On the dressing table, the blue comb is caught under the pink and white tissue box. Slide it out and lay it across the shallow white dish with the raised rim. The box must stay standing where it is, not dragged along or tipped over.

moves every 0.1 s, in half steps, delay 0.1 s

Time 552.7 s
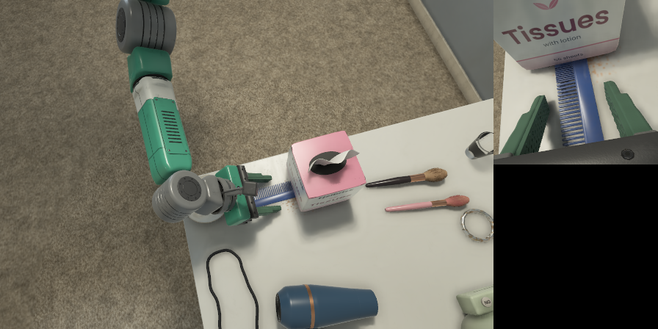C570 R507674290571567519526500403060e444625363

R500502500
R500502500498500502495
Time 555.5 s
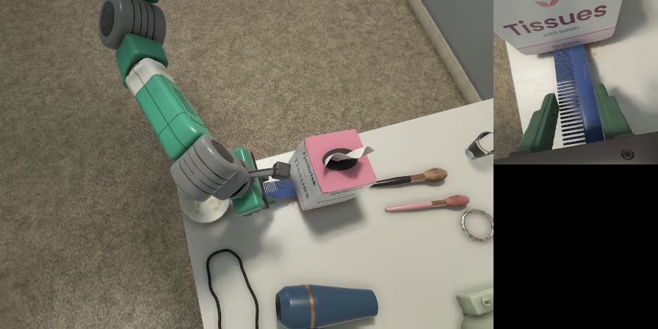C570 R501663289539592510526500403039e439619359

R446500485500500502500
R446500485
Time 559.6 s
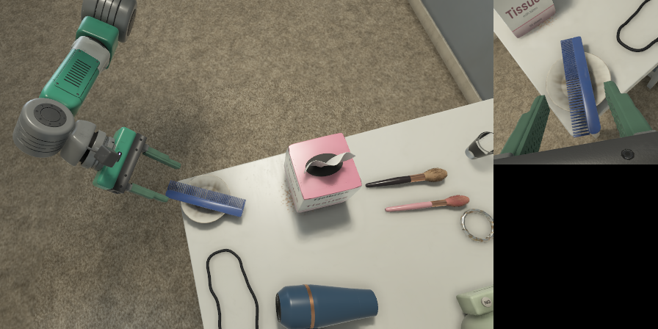C570 R453648292574564479473500404060e415636387

R454456513498500492500
R476476506
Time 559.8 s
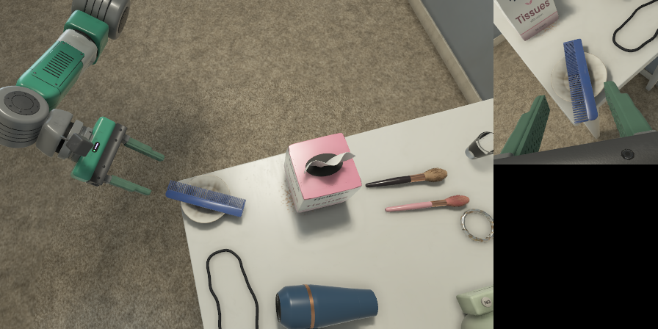C570 R448643293576562478473500404060e413634387

R490490504
hold
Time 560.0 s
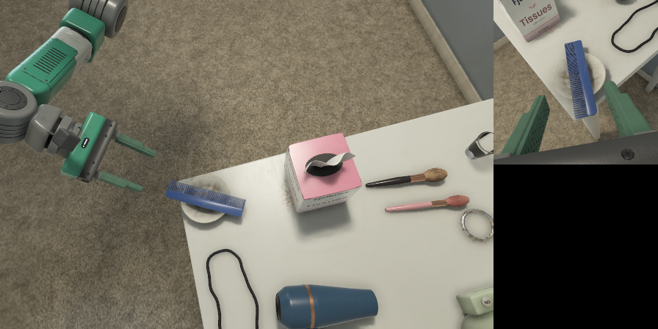C570 R447642293576561478473500404060e412634388

hold
hold
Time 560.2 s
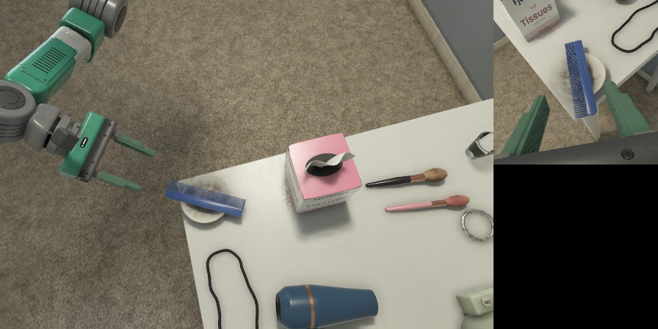C570 R447642294576561478473500404060e412634388

hold
hold
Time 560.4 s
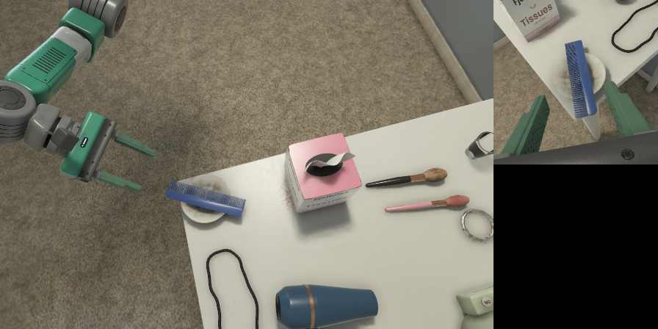C570 R447642294576561478473500404060e412634388

hold
hold
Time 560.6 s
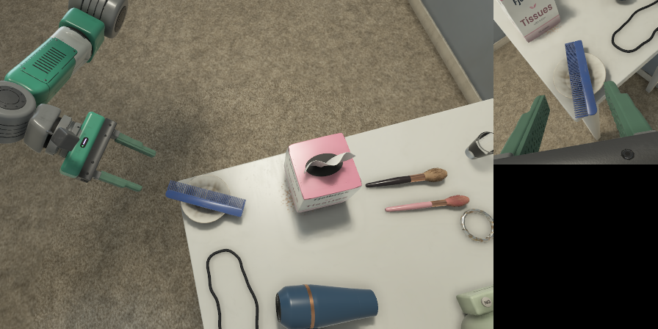C570 R447642294576561478473500404060e412634388

hold
hold
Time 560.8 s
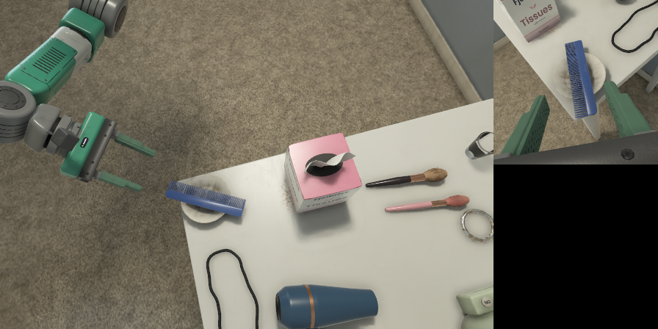C570 R447642294576561478473500404060e412634388

done
